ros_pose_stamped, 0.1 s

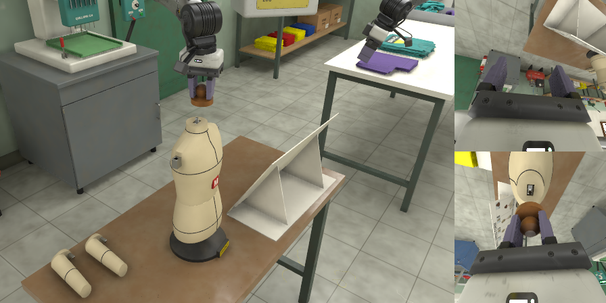R 621 -441 475, 0 1 -100, -49 -87 -1, 31. L 358 204 440, -21 -27 -94, 76 -65 2, 78. Base. Camera 1520 -664 877, -81 26 -53, 29 96 3
right_pose: {position: {x: 0.6210, y: -0.4409, z: 0.4751}, orientation: {x: -0.967, y: 0.256, z: 0.003, w: 0.004}}
right_gripper: {position: 0.0306}
left_pose: {position: {x: 0.3583, y: 0.2037, z: 0.4399}, orientation: {x: 0.897, y: 0.408, z: -0.152, w: 0.082}}
left_gripper: {position: 0.0779}
base: {forward: 0.0000, left: 0.0000, turn_left: 0.000}

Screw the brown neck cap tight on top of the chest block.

right_pose: {position: {x: 0.6429, y: -0.4554, z: 0.4661}, orientation: {x: -0.975, y: 0.222, z: 0.001, w: -0.002}}
right_gripper: {position: 0.0200}
left_pose: {position: {x: 0.3580, y: 0.2040, z: 0.4398}, orientation: {x: 0.897, y: 0.407, z: -0.152, w: 0.082}}
